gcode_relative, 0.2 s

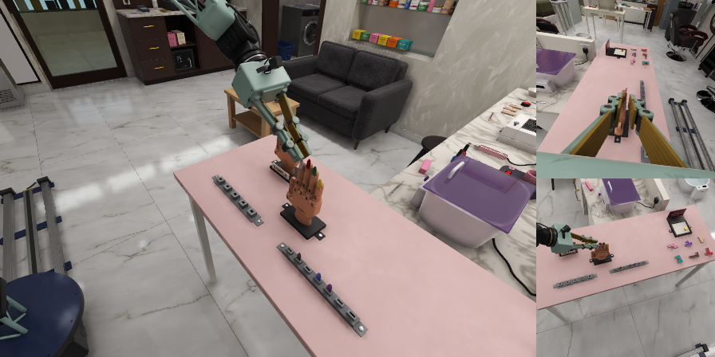R 958 -548 1050, 1 -80 -60, -100 -1 0, 15. Camera 571 -895 1395, 49 58 -65, 79 -62 3

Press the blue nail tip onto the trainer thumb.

G91 G1 X-13.8 Y1.0 Z14.0 A0.8 B-0.1 C0.1 S18.0
